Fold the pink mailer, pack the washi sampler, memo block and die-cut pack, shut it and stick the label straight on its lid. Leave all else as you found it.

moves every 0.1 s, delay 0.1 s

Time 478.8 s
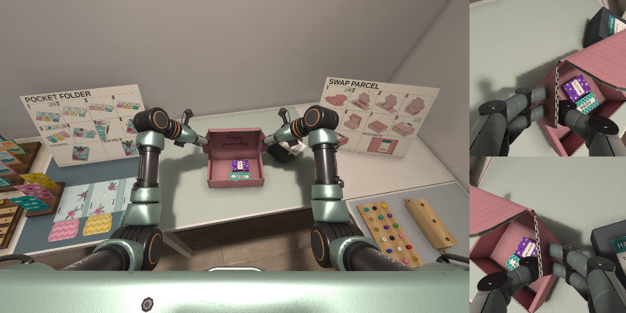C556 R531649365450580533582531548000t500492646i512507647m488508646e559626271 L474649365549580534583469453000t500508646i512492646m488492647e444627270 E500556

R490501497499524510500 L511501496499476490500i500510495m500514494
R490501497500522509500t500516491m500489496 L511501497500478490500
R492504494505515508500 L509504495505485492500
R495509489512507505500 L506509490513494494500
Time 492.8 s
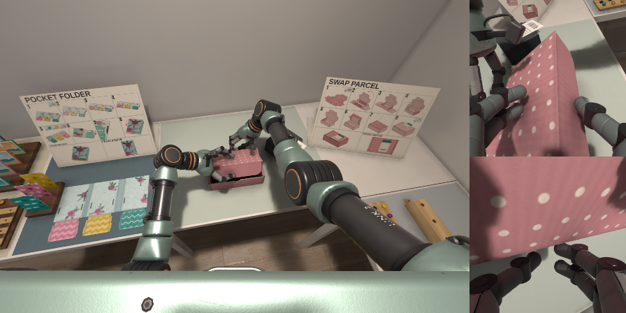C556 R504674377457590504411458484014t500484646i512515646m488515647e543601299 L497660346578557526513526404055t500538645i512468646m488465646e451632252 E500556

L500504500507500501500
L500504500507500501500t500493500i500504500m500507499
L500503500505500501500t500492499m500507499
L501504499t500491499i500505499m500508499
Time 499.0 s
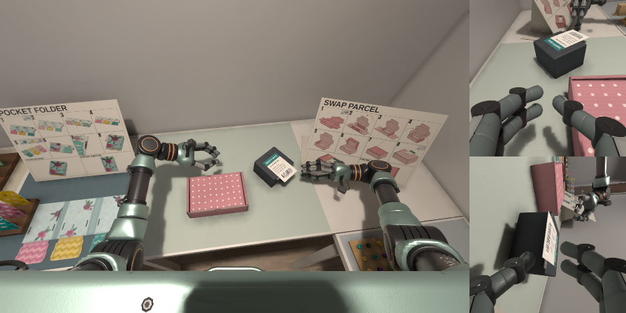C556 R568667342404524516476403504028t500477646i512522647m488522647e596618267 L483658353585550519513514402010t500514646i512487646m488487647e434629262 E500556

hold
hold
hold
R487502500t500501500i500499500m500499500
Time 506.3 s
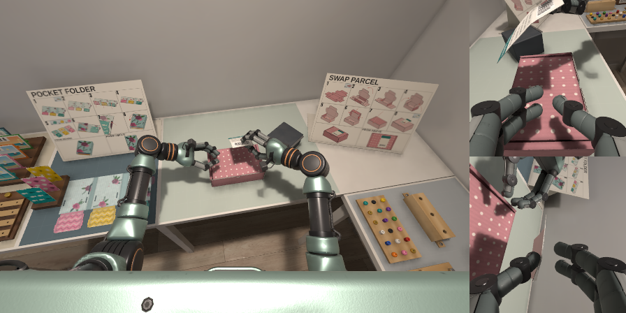C556 R512637355427532560480405526015t500483646i512515646m488516646e553633241 L483658353585550519513514402010t500514646i512487646m488487647e434629262 E500556

R499516497 L509503518500499500500
R500520498 L512503523500498500500
R500518499 L511503521500498500500
R500515498 L508502516
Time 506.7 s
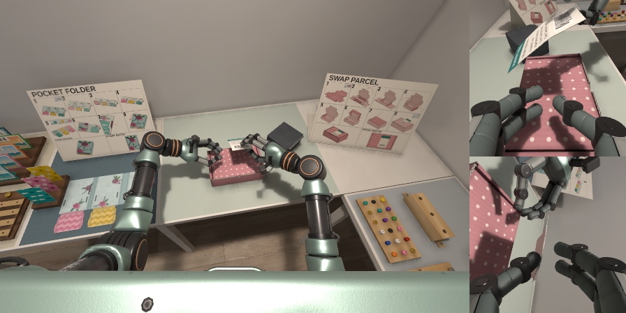C556 R512642354427532560480405526015t500483646i512515646m488516646e553633240 L486659359585550519515513402010t500514646i512487646m488487647e437627268 E500556

R499509497 L505501510501499500500
R500504498 L502500504
hold
Rt500499500 L500499499
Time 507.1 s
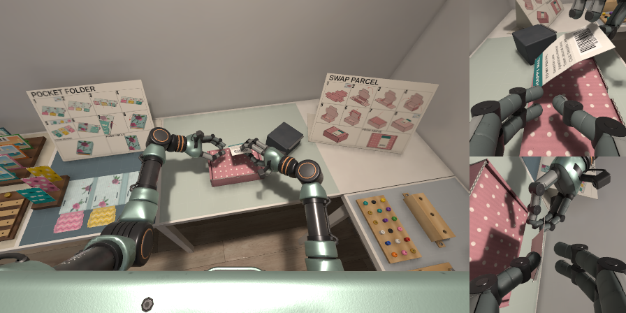C556 R512647354427532560480405526015t500483646i512515646m488516646e553633239 L488660364584549521516514402010t500514646i512487646m488487647e439625272 E500556

R500499499
hold
hold
hold
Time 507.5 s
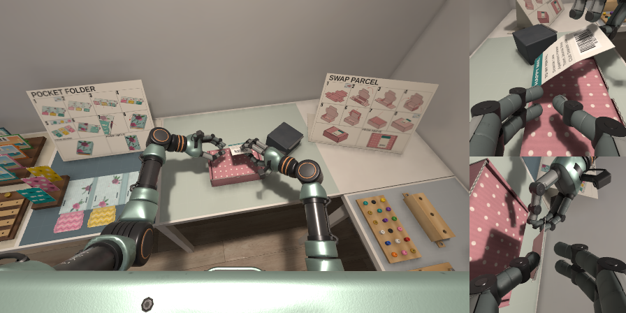C556 R512647354427532560480405526016t500483646i512515646m488516646e553633239 L488660364584549521516514402010t500514646i512487646m488487647e439625272 E500556

hold
R500504500498500500500
R500510502496500500500t500501500
R500513503495500501500
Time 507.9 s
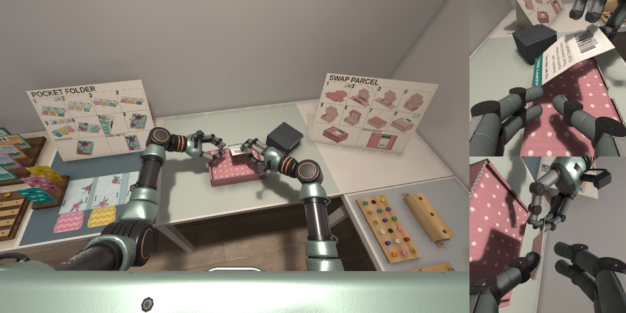C556 R512648354427532560480406527016t500483646i512515646m488516646e553633239 L488660364584549521516514402010t500514646i512487646m488487647e439626272 E500556

R500513502495500501500 L501499499
R501512500496501500500 L504499500
R501512497497500499500 L508499500500500499500
R501514494494500499500 L511498501
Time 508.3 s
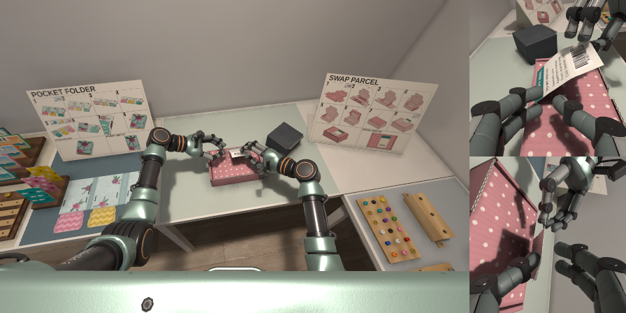C556 R512654355427536558481408533015t500483646i512515646m488516646e554633241 L489660364584549521516514402010t500514646i512487646m488487647e439625272 E500556

R501514492491500498500 L512498501500500499500
R501515492488500498500 L512498502500500499500
R501514494488500498500 L512499501500500498500
R501512496490500498500 L509499501
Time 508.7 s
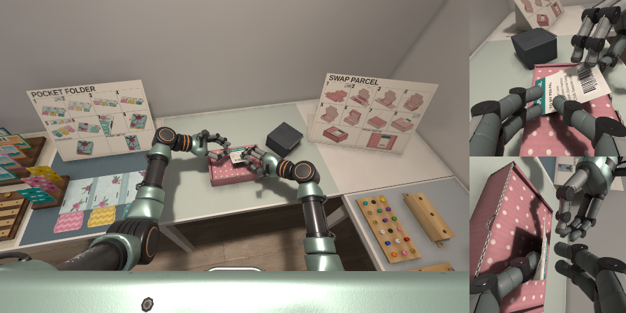C556 R512660353428544553479413544015t500483646i512515646m488516646e554633242 L493660365585548521516514402010t500514646i512487646m488487647e442625274 E500556

R501509497493500498500 L508499500
R500504498496500499500 L513502498
L519506495
R500499499t500499499 L519511495
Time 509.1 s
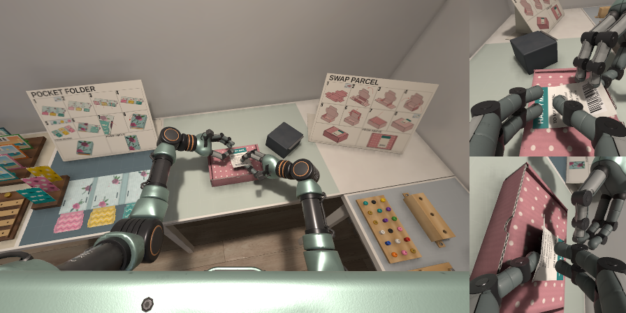C556 R513665351429551548477418553015t500483646i512515646m488516646e554633244 L498660366586547521516513402010t500514646i512487646m488487647e445625274 E500556

L516512496
L509512497
L503511498
L500509499
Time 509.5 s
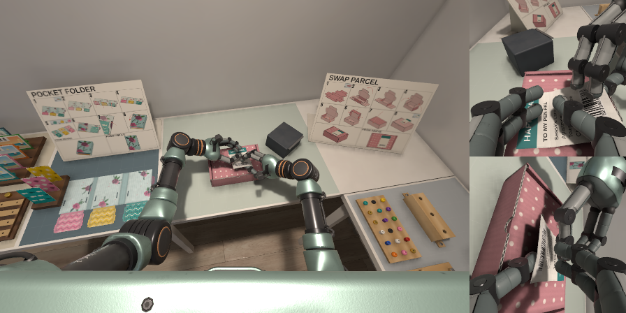C556 R512665352429551548477419554016t500483645i512515646m488516646e553633244 L504665364586547521516513402010t500514646i512487646m488487647e449625273 E500556

Rt500500501 L500507499
L500506499
L499507498m500499500
Rt500501500 L499507498
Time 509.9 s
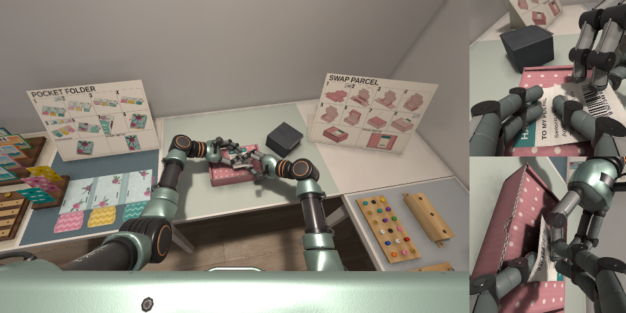C556 R513665352429551548477419553016t500482645i512515646m488516646e554633244 L505668365586546521516514402010t500514646i512487646m488488646e449624274 E500556

Rt500501500 L499507498
Lm500498501
Rt500501500 Lm500498502
hold
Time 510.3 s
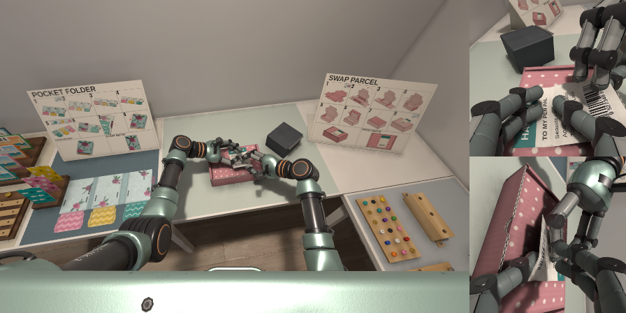C556 R512665352429551548477419553016t500483646i512515646m488516646e553633245 L505668365586546522517515402010t500514646i512487646m488488645e449624275 E500556

Lm500497502
Lm500497502
R500500501 Lm500496502
hold
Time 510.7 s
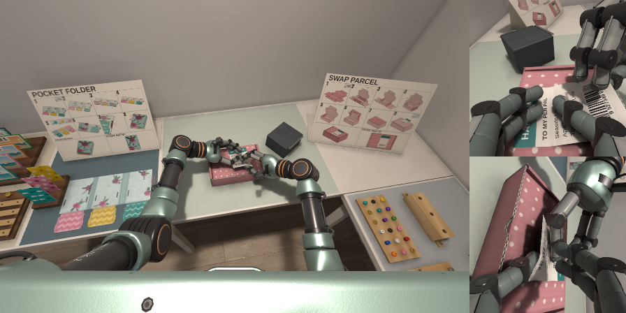C556 R513665352429551548477419553015t500483646i512515646m488516646e553633245 L505668365586546522517515402010t500514646i512487646m488488646e449624275 E500556

Lm500496503
hold
Lm500495503
R500500499
